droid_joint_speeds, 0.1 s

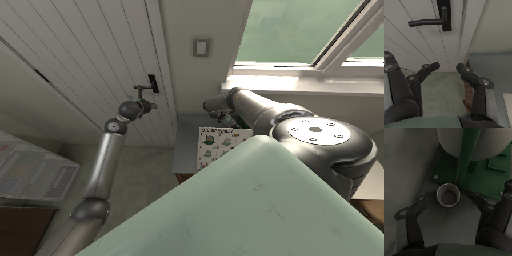R joints 61 33 -127 40 -65 -20 -48, 441 -625 44, -20 -72 -67, -97 26 1, 64, tips 0 -41 145, 23 102 129, 0 40 146, -23 102 129. L joints 32 2 -39 91 -23 -62 117, 671 -106 320, 67 -38 -64, -60 -79 -15, 33, tips 0 26 145, 23 -101 130, 0 -24 147, -23 -103 129. Torso joints 850. Base. Camera 115 -40 844, 46 -30 -84, -54 -84 0

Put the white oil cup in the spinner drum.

[-0.11, -0.12, 0.00, -0.24, 0.07, 0.07, -0.07, 0.49, 0.000, 0.000, 0.000, 0.000, 0.000, 0.000, 0.000, 0.000, 0.000, 0.000, 0.000, 0.000, 0.00, 0.00, 0.01, 0.00, 0.00, 0.00, 0.00, 0.74, 0.000, 0.000, 0.000, 0.000, 0.000, 0.000, 0.000, 0.000, 0.000, 0.000, 0.000, 0.000, 0.001, 0.000, 0.000, 0.00]
